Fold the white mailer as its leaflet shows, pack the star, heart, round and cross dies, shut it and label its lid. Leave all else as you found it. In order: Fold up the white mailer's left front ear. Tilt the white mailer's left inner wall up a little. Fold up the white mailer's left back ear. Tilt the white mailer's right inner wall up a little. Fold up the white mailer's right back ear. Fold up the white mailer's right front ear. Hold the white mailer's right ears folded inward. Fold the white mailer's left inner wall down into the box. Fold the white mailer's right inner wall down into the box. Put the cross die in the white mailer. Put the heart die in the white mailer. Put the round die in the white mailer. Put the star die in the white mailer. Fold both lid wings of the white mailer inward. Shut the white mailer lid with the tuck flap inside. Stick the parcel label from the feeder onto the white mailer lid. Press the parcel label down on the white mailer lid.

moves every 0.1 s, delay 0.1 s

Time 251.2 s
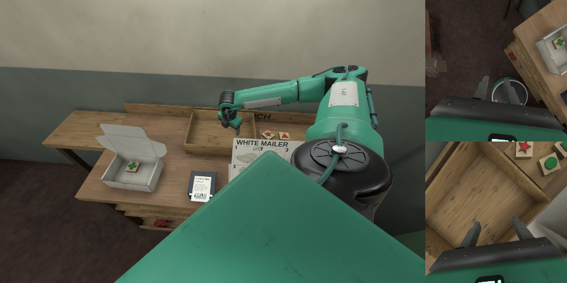C550 R529654395517597518572500431072e603566357 L366614260487598516577500564034e358555158 E459550

R570499495501513500500
R570500494501513500500
R570501493500513500500
R570504493500513500500
R569506494500512500500
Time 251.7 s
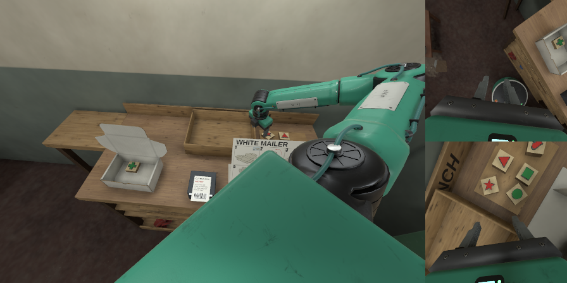C550 R566655394522597514553500415072e622556340 L365614260487598516577500564034e358555159 E459550

R569507494500510500500e520488471
R569509494500509500500
R568511494500509500500
R568513493500509499500
R566515494500509499500
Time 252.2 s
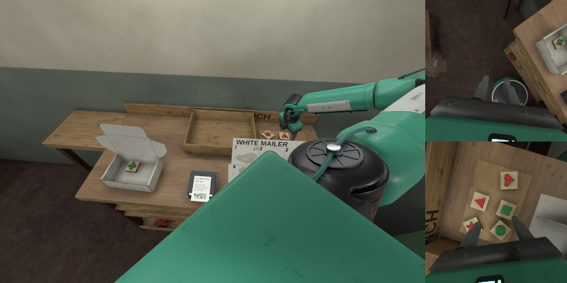C550 R603660391523597510536500407072e632549325 L365614260487598516577500564034e358556159 E459550

R561521495500509500500
R552526496500507500500
R530518497500504500500e498507505
R510505498
hold
